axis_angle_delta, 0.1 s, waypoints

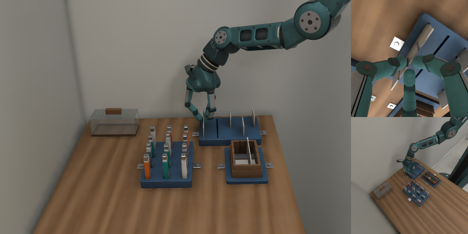R 532 141 63, 0 0 -100, -70 -71 0, 12, tips 0 -14 153, 12 7 153, -12 7 152. Base. Camera -398 1017 686, 69 -57 -44, -66 -75 -6

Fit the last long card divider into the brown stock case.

position: -0.1 0.0 -0.5; gripper: 0.3; thumb: 0.0 0.4 0.0; index: -0.4 -0.3 0.0; middle: 0.4 -0.2 0.0
base: 0.0 0.0 0.0
